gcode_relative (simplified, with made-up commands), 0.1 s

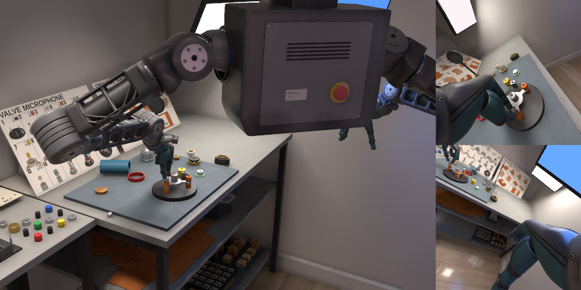R 330 -418 168, 0 0 -100, 86 50 1, 96, tips 15 -12 123, 21 106 124, 4 106 125, -13 107 122. L 383 234 96, -1 0 -100, -86 50 1, 0, tips 15 -36 124, 16 -57 126, 6 -44 74, -10 -40 66. Base. Camera -975 498 738, 89 -28 -37, -29 -96 3

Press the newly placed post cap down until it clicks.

T2 G91 G1 X0.0 Y0.3 Z-1.3
T2 M100 (thumb) 0.0 -1.5 -1.4
T2 M100 (index) 0.5 3.8 -1.5
T2 M100 (middle) 0.0 0.0 -1.0
